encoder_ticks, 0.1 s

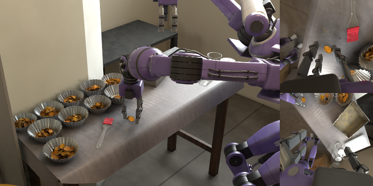R joints 157 91 -85 109 -59 108 -124, 502 -228 337, 0 0 -100, 0 -100 0, 128. L joints 136 49 -104 87 106 -69 142, 654 11 33, 0 -1 -100, 98 -18 0, 45. Torso joints 253. Camera 641 1348 930, -1 -86 -51, -100 1 0
3831,3078,1083,3293,1374,3273,638,128,3596,2608,865,3039,3253,1259,3658,45,253

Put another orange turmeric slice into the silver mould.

3831,3078,1082,3293,1374,3273,638,128,3594,2605,865,3036,3252,1259,3658,45,253
